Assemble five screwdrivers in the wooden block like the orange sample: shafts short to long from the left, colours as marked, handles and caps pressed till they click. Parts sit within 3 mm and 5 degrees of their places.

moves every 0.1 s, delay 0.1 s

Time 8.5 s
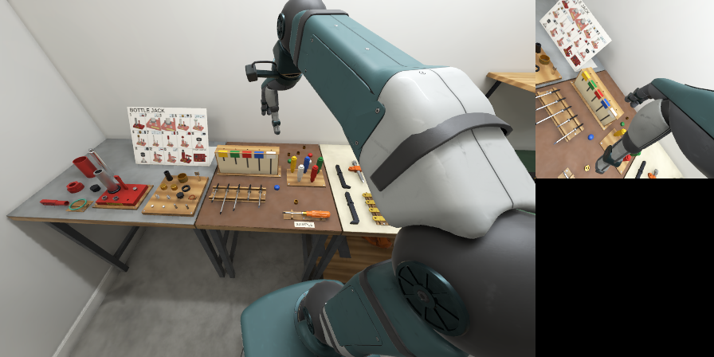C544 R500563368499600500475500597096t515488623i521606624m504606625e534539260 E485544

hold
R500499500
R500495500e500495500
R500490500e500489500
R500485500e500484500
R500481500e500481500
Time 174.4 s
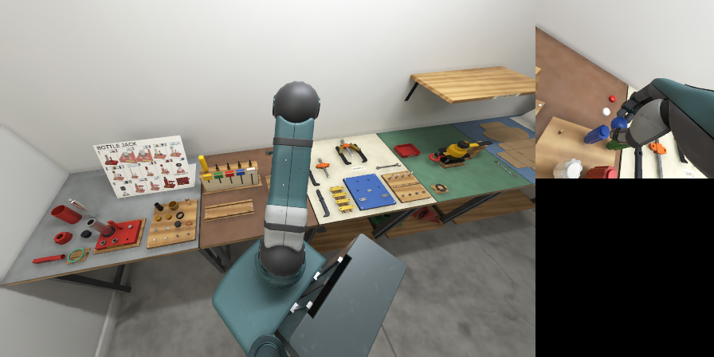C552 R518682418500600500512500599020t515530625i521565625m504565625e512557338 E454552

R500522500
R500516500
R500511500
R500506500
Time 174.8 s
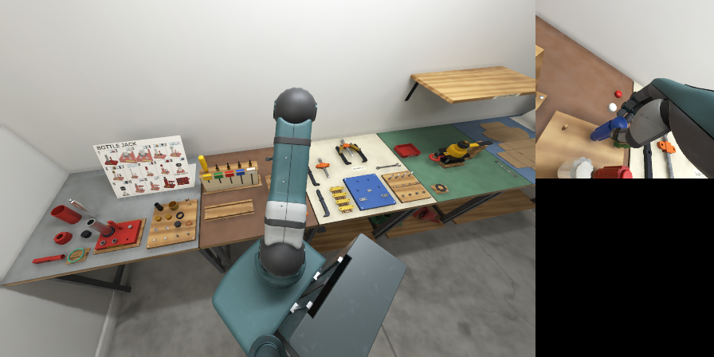C552 R518691418500600500512500599020t515530625i521565625m504565625e513563344 E454552

hold
hold
Rt500507498i500495499m500498499
Rt500502500i500498500m500499500
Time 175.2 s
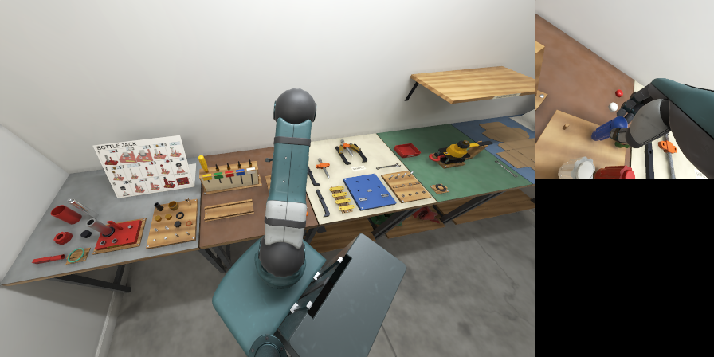C552 R518692418500600500512500599020t515530625i521565625m504565625e513564344 E454552

Rt500499500i500501500m500501500
Rt500497500i500503500m500503500
Rt500496500i500505500m500505500
hold
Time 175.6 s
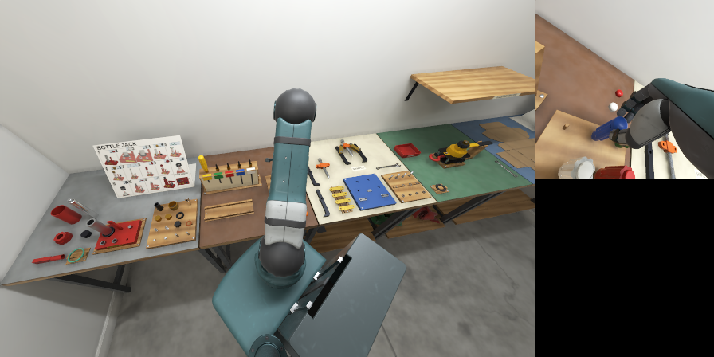C552 R518692418500600500512500599026t515527625i521568626m504568625e513564344 E454552

Rt500497500i500502500m500501500
hold
hold
hold
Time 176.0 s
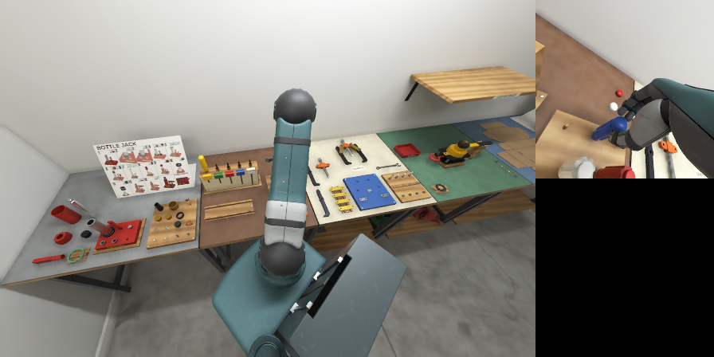C552 R518692418500600500512500599030t515524625i521570626m504569625e513564344 E454552

R500501500m500501500
R500509500
R500517500
R500518500
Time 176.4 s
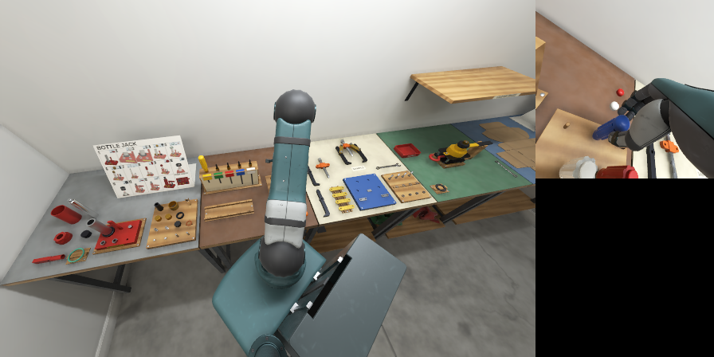C552 R518695418500600500512500599031t515524625i521570626m504570625e513565345 E454552

R500515500
R500508500
hold
hold
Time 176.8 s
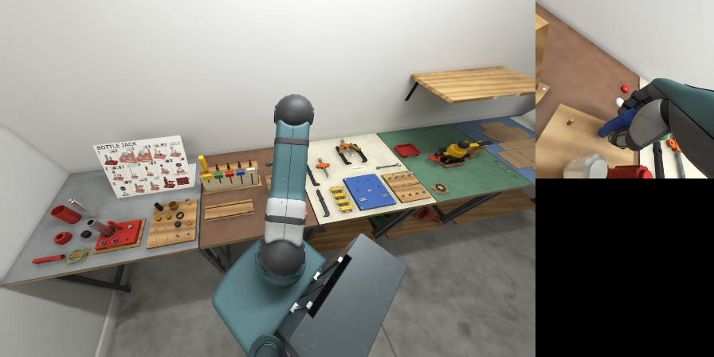C552 R518700418500600500512500599031t515524625i521570626m504570625e514569349 E454552

Rt501506500i500494500m500495500
hold
Rt500506500i500494500m500495500
Rt500501500i500498500m500495500
Rm500495500
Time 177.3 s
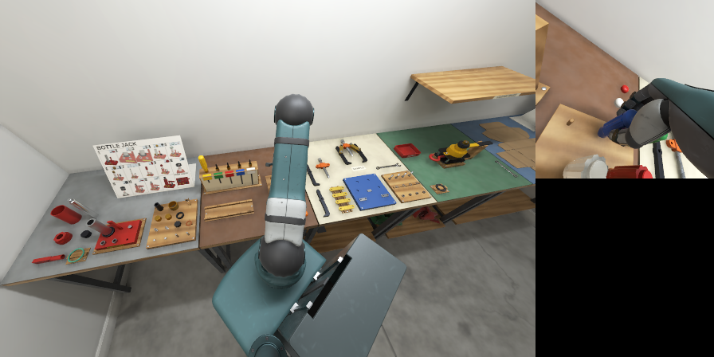C552 R518700418500600500512500599023t515528625i522566626m504566625e514569349 E454552

Rt501511497i499492498m500498499
Rt502521494i499487496m500496498
Rt502521493i499487495
Rt502520494i499486496m500494498
